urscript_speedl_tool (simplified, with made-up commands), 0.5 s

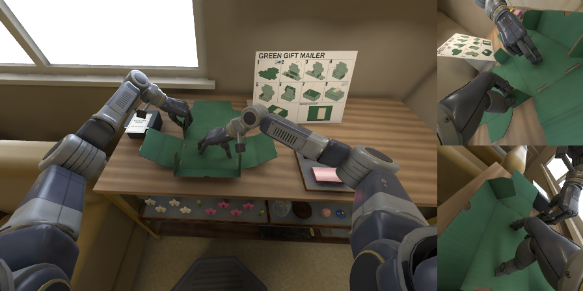R -13 543 414, -4 100 3, -98 -4 19, 96, tips 16 -11 122, 24 105 124, 6 106 125, -10 41 66, -21 39 60. L -147 505 533, 7 99 13, -100 7 1, 0, tips 15 -43 124, 24 -54 125, 7 -54 124, -10 -41 58, -21 -40 52. Base. Head -3 50. Camera 557, 0 77 64, 100 0 0

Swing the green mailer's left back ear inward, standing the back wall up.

right: speedl(in_tool([0.000, 0.000, 0.000, 0.00, 0.00, 0.00]), a=5)
right: rq_move(22)
right: set_thumb([-0.002, 0.001, 0.000])
right: set_index([0.000, 0.000, 0.000])
right: set_middle([0.000, 0.000, 0.000])
right: set_ring([0.000, 0.000, 0.000])
right: set_little([0.000, 0.000, 0.000])
left: speedl(in_tool([0.044, -0.001, -0.025, 0.00, -0.27, 0.01]), a=5)
left: rq_move(254)
left: set_thumb([0.000, 0.000, 0.000])
left: set_index([0.000, 0.000, 0.000])
left: set_middle([0.000, 0.000, 0.000])
left: set_ring([-0.002, -0.002, -0.001])
left: set_little([-0.001, -0.003, -0.002])
set_base([0.000, 0.000, 0.000])
set_head([0.00, 0.00])
